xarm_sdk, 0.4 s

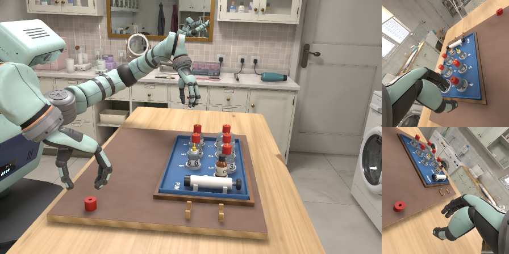R 482 -244 136, 0 0 -100, 89 45 0, 34, tips 12 16 104, 18 63 105, 3 63 105. L 566 295 154, 0 0 -100, -73 68 0, 31, tips 12 -17 104, 18 -61 105, 4 -61 105. Base. Camera 751 -708 425, -16 93 -33, 98 18 4
right.set_servo_cartesian([482.3, -243.6, 136.3, -180.0, 0.2, 116.6])
right.set_gripper_position(362)
right.move_thumb(12.1, 16.1, 104.4)
right.move_index(17.6, 63.1, 105.4)
right.move_middle(3.3, 63.0, 104.8)
left.set_servo_cartesian([565.8, 294.6, 153.6, -179.9, 0.2, -132.8])
left.set_gripper_position(332)
left.move_thumb(12.3, -17.1, 104.5)
left.move_index(17.6, -60.9, 105.3)
left.move_middle(3.6, -61.5, 105.2)
base.move(0.0, 0.0, 0.0)

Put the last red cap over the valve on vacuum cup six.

right.set_servo_cartesian([452.5, -176.3, 87.5, -179.7, -0.2, 126.4])
right.set_gripper_position(360)
right.move_thumb(12.2, 15.8, 104.4)
right.move_index(17.6, 63.2, 105.4)
right.move_middle(3.3, 63.1, 104.8)
left.set_servo_cartesian([520.9, 351.6, 175.6, -180.0, -0.1, -117.2])
left.set_gripper_position(339)
left.move_thumb(12.5, -16.7, 104.5)
left.move_middle(3.5, -61.6, 105.1)
